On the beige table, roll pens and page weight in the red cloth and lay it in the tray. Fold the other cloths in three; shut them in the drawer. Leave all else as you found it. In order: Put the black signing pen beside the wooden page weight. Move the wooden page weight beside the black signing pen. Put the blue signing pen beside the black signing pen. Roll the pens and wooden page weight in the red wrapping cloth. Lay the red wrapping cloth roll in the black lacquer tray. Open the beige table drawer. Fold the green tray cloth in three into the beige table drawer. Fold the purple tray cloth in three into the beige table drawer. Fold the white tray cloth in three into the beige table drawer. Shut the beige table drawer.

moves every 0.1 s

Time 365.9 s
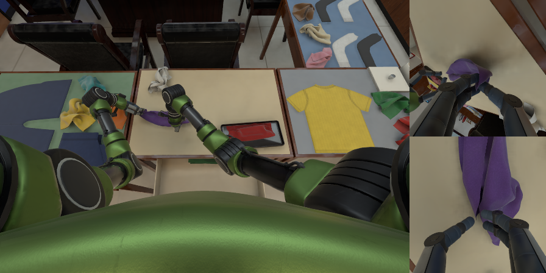C569 R466703347500597524513476596014t500484645i512515646m488516646e524641285 L414699364567574500452543576000t500506646i512496648m488499647e429649275 E500569

hold
Rt500499500
hold
R500499499
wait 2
R501503500498502501500t500502499i500499499
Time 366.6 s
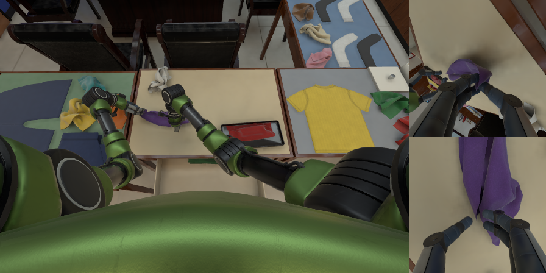C569 R466703347500597524513476596018t500482645i512517647m488517646e524641285 L414699364567574500452543576000t500506646i512496648m488499647e429649275 E500569

R501507500497504501500t500506498i500495499m500497499
R501510501495506501500t500502500i500499500m500499500
R500510500495506501500t500505498i500496499m500496499
R500510500496504501500t500498501i500502501m500500501
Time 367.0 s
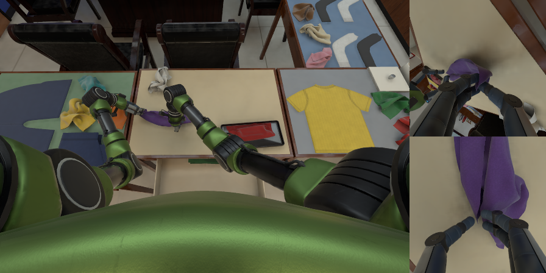C569 R466706348500598519520482596010t500487644i512513646m488514646e523639287 L414699364567574500452543576000t500506646i512496648m488499647e429649275 E500569

R501509499
R501508499i500502501
R501507499t500502501i500497500m500497500
R501505500t500502499i500497499m500498499
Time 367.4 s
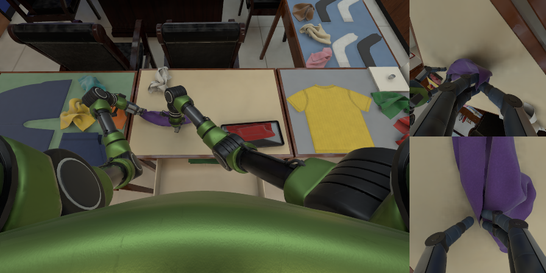C569 R466709348500598517521483596012t500485645i512514647m488514647e523639288 L414699364567574500452543576000t500506646i512496648m488499647e429649275 E500569

Rt500503500i500497500m500497500
R501500501t500505500i500495500m500496500
R501500501t500503501
Rt500504500i500495500m500495500
